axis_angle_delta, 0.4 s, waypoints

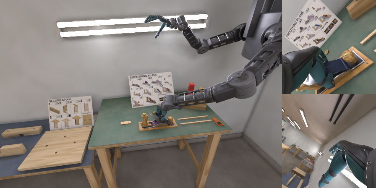R 720 126 651, 75 34 -57, 52 24 82, 96, tips 15 -12 123, 21 106 124, 4 106 125, -13 107 122. L 612 326 67, 18 10 -98, -38 92 3, 27, tips 16 -18 107, 16 -76 108, 6 -45 63, -10 -43 56. Base. Camera 500 1078 680, 28 -83 -47, -95 -29 -5

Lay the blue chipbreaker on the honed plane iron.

right position: 0.0 0.0 0.0; thumb: 0.0 0.0 0.0; index: 0.0 0.0 0.0; middle: 0.0 0.0 0.0; ring: 0.0 0.0 0.0
left position: 0.2 -0.1 -0.3; gripper: 1.2; thumb: 0.0 -0.9 -0.2; index: 0.1 0.8 -0.3; middle: 0.0 0.0 0.0; ring: 0.0 0.0 0.0
base: 0.0 0.0 0.0
